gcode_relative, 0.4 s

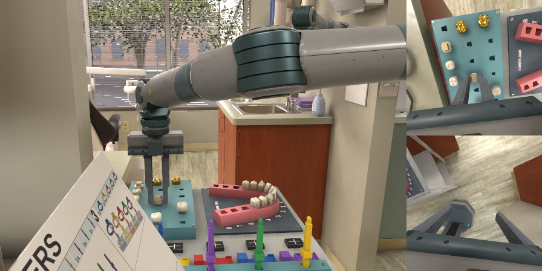R 477 -213 228, 0 0 -100, 0 -100 0, 128. L 690 395 19, 0 0 -100, -87 -50 0, 24. Base. Camera 246 1055 374, 42 -87 -24, -90 -44 0

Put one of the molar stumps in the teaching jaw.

T2 G91 G1 X-1.1 Y-1.5 Z32.5 A0.0 B0.2 C3.1 S22.5
